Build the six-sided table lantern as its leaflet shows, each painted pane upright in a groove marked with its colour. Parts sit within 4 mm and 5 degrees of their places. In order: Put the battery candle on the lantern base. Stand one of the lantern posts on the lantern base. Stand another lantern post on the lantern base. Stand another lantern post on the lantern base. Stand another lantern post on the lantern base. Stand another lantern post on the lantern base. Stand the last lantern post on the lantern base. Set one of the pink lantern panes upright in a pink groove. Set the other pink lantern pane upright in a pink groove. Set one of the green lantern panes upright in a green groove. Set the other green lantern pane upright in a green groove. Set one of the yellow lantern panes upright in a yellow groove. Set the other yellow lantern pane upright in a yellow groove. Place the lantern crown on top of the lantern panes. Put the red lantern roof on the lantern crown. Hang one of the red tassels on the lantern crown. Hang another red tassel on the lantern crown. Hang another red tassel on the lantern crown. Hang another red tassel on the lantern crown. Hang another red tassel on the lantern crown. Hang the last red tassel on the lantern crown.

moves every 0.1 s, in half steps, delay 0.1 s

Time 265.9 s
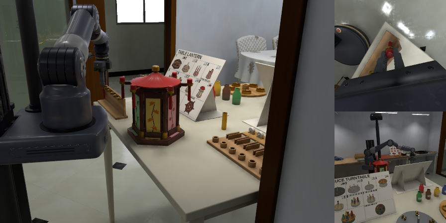C519 R417597629500600500520500598019e421509549

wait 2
R499490496
R499476496
R500458498
R502448498
R502446498
R501446496
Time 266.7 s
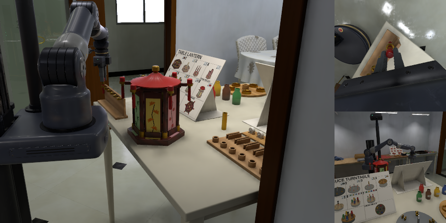C519 R417589628500600499520501598018e421506548

R501442496
R505440493
R516432477
R529426458
R542426441
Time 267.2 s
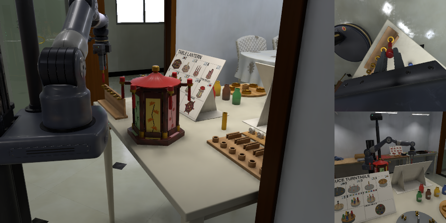C519 R419571625500600499520501598018e423492541

R551434434
R556442427
R557448423
R559452420
R559456422
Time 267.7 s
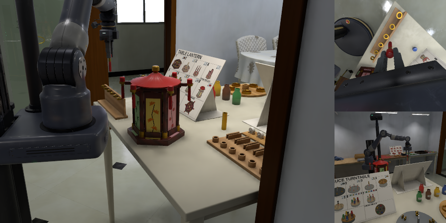C519 R434555607500600500520500598018e429472523

R561458420
R562462418
R562466418
R562468418
R564472415
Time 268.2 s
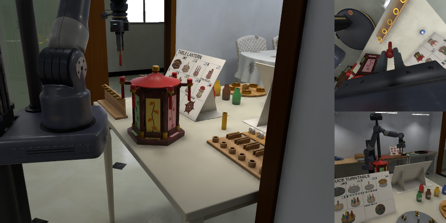C519 R450545585499600500520500598018e434459504

R564476415500500498500
R564480415
R564486415
R561496420
R552508429
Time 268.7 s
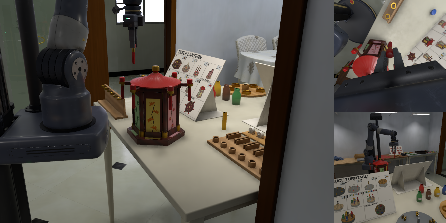C519 R466540564500600500520500598018e435454490

R536522453
R521530472
R510530486
R503522493
R500512498
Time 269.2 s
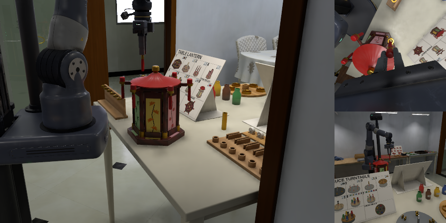C519 R475546553500600499520501598018e437453486

hold
hold
hold
R502502500502500502500
R504508501503500504500
R504512501
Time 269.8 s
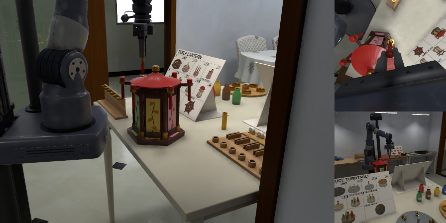C519 R475548553499600500520500598018e438453486

R502512500
R500518498
R499524496
R500532498
R500538498
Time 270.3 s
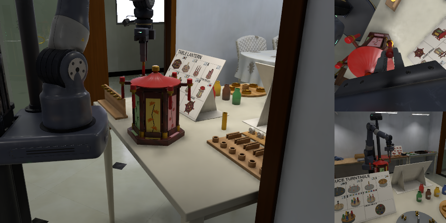C519 R476553554499600500520500598018e439454489

R500540498
R500540498
R502532498
R499526496
R499518496
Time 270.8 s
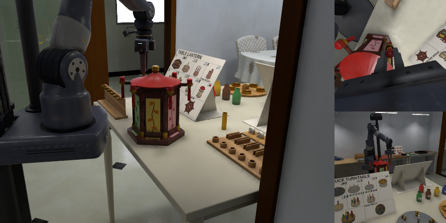C519 R476563554499600500520500598018e441456493

R500512498
hold
hold
hold
R500500498500500500516
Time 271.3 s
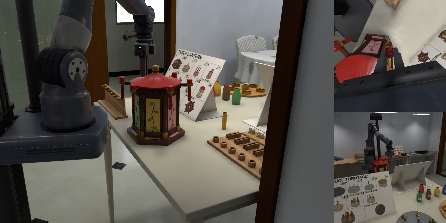C519 R476566554499600500520500598018e442457494

hold
hold
hold
hold
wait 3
R500488498
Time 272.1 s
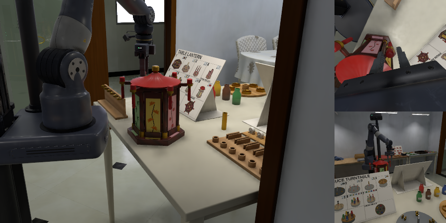C519 R476566554499600500520500598034e442457494

R500474498500500500503
R499454496
R500438498500500500526
R497424496
R489416498500500500540
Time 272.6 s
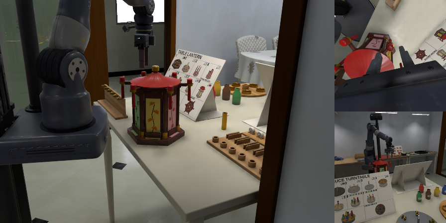C519 R476555554499600500520500598051e440455490

R473418499
R457424498500500500538
R443434498
R433444500500500500527
R429452499
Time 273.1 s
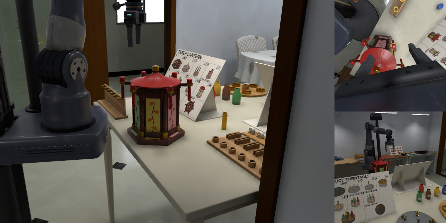C519 R465535554499600500520500598096e432451480

R427458499500500502510
R433468498
R447478499
R463486499
R477492498
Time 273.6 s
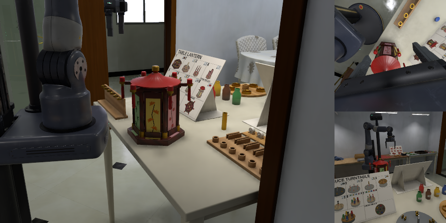C519 R448526554499600501520500598110e427450474

R489496498
hold
hold
hold
hold
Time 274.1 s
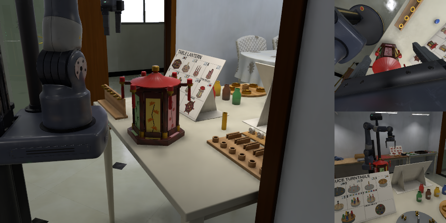C519 R446525554499600501520500598110e426450473

hold
hold
hold
hold
hold
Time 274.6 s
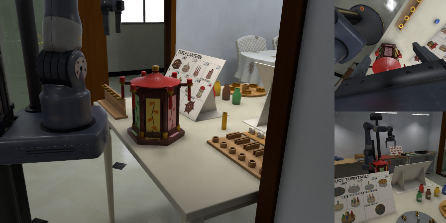C519 R446525554499600501520500598110e427450473

done
